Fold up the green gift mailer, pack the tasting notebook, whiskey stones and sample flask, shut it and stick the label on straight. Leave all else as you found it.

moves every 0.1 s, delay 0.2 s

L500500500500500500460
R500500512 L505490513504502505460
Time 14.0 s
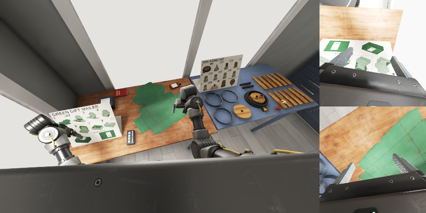C557 R541674352500600500400500495110e554636278 L362672300500600500400500494110e412640247

R499500531 L513474533511504514460
R498500542 L519464547515506519460
R499500543 L520460551517506520460
R499499531 L518460550517506519460
R499498516 L517459550517507519460
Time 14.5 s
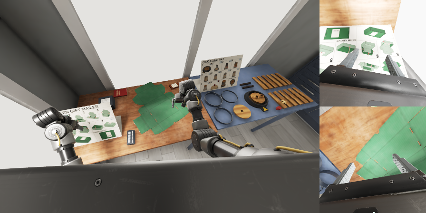C557 R540674368500600499400500494110e554629292 L368658318476595520403475499064e411640244

R499499505 L515457549515507518460
L512454549514507517465
L509453548513506516500
L506452548511506515500
L504451548510506515500
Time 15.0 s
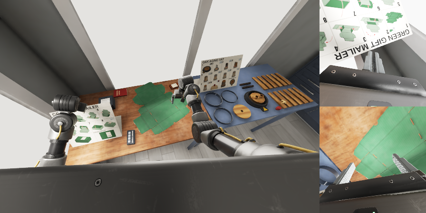C557 R540674372500600500400500494110e555626297 L376634345450573547417444499000e384627251

R500500500 L504450548510506515500
L504449547510506514500
L505449547510506514500
L505449548510506515500
L505451546510506515500
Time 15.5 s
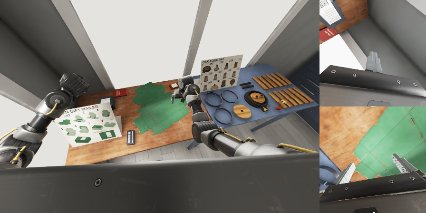C557 R540674372500600500400500494110e555626297 L379611368440550563433425496000e369607270

L512464536505511515500
L525488519497519516500
L534513501490525515500
L537533484484527512500
L539545474481527511500e493504487
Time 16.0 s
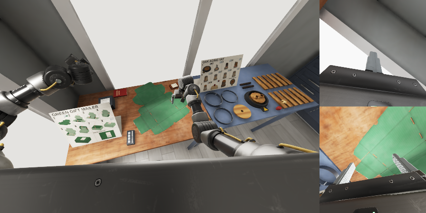C557 R539674372500600500400500494110e554626296 L389597385449529581460409508000e361574288

L539548472481526511500e496504491
L540548473480527511500e499505495
L541550472480527511500e502507499
L540548472480526511500
L539548470480526511500
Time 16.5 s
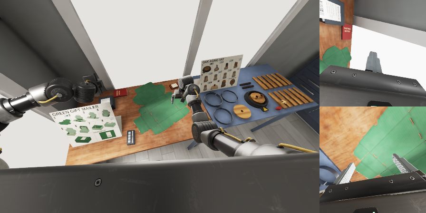C557 R540674372500600500400500494110e555626297 L409619372481551584491414550000e359576284

L538548470480526510500
L538548469480526510500
L538548468480526511500e522508523
L538548468481526511500e527509525
L537546468481526511500
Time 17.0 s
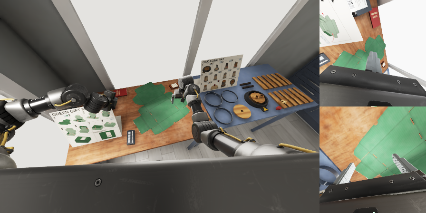C557 R540674372500600500400500494110e555626297 L433649353506580560543444571000e368582292

L536546467480526511500
L536546467480525511500
L535546467480525511500e548514528
L534544467481526510500e553513526
L531540470482524510500
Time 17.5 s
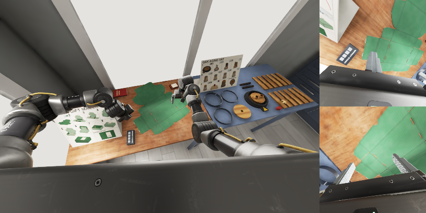C557 R540674372500600500400500494110e555626297 L453675336508597522582481553000e390590307

L524531476486518508500
L513517487492510504500
L504506495497504501500
hold
hold
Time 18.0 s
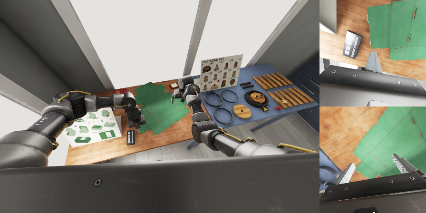C557 R539674372500600500400500494110e554626297 L463688326500600500595500530000e407595313

hold
hold
hold
hold
R499499502501499500500
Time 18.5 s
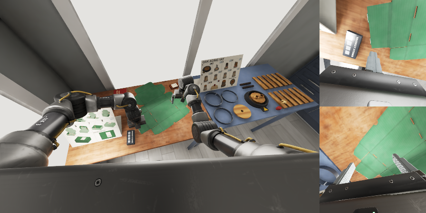C557 R539674372500600500400500494110e554626297 L463688326500600500595500530000e408595313

R497497508504497499500
R494494516509493498500
R490491523513489498500
R485487528516486498500
R477483531520482497500e510495507
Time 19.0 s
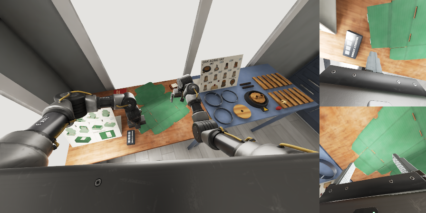C557 R537672379502599512401503485110e556626298 L463688326500600500595500530000e408595313

R468480531522478498500e514494508
R461478528522476500500e516493510
R460476524521477501500e520491513
R466475519519482503500e526486517
R477477513514489506500e532481520
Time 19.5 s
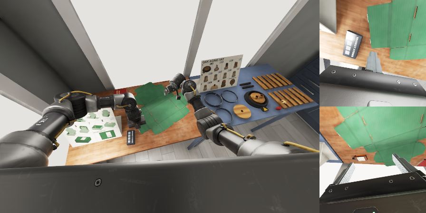C557 R519661394492587548414519452110e564622304 L463688326500600500595500530000e409595313

R489483506509493508500e536476521
R499492499504495508500e539472521
R510503491498497507500e540469519
R523513483492500506500e540467516
R536521476487503504500e541466513
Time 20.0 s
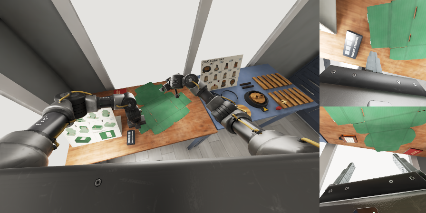C557 R513654397476577559419518444110e578612313 L463688326500600500595500530000e408595313

R548526470482506502500e539466510
R559527465479510500500e538466506
R567525463479513498500e535467503
R571522461479516496500e533469500
R570517460479518495500e529472498
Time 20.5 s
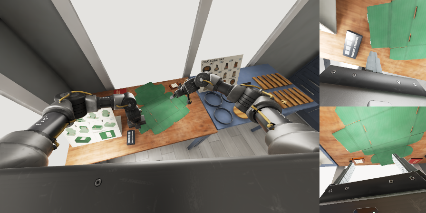C557 R541668380480591535412498453110e603591319 L463688326500600500595500530000e408595313

R567513461481518494500e525475497
R559508464483517494500e521479496
R550504468486516495500e517483496
R540502473489514495500e513487496
R529500480492510496500e509491497
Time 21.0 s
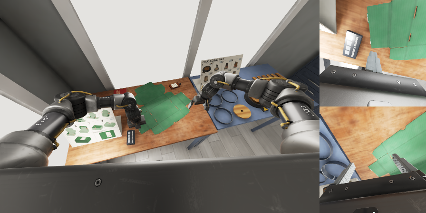C557 R575674360496600508401497484110e617579317 L463688326500600500595500530000e408595313

R516500489495506498500e505494498
R506500496
L500500500
hold
hold
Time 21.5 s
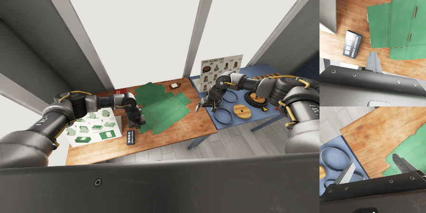C557 R583674355499600500400499494110e620576316 L463688326500600500595500530000e408595313

R486494484
R471488469
R465486464500500499500
R462486467e490499508
R457485480500500500500e479491518
R454484495e468483526
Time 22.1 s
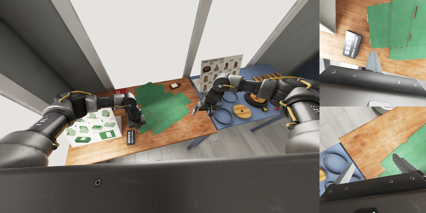C557 R571670343500600500400500494110e618576317 L463688326500600500595500530000e408595313

R456485511e460482528
R459486524e460486524
R463487529e460490520
R468489527
R480493518
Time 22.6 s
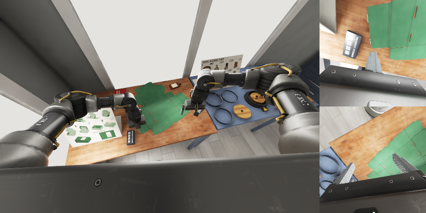C557 R548662346500600500400500495110e599569329 L463689326500600500595500530000e409595313

R491496508
R498499503
R500500501
hold
hold
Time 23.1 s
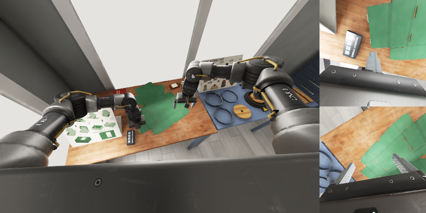C557 R541659353500600500400500495110e592567332 L463689326500600500595500530000e409595313

hold
B504500494
B512500482
B520499469
R503502503 L502501503 B527499458
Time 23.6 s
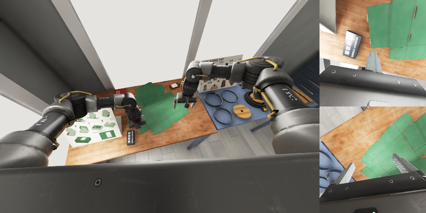C557 R541659353500600500400500494110e594568333 L463688326501600500595499530000e410596316

B534498449
L502501502 B540498440
R501500500 B544497433
B547497428
R502500500 B549497425
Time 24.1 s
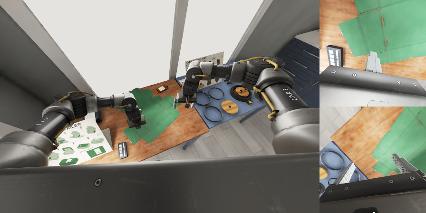C557 R541659352500600500400500494110e593567332 L463689326501600500595500530000e409595313

B550496425
B548496425
L501499500 B546497431
B541497440
B536498445
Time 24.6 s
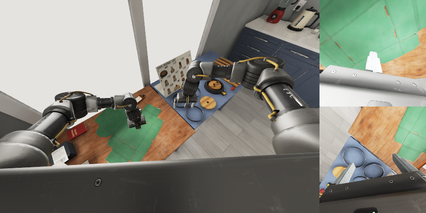C557 R541659352500600500400500494110e595567331 L464689325500600500595500530000e411595317

R499499498 B530498454
B523499465
R499499498 L499499498 B516499477
B508499489
R497498498 L498499498 B501499500
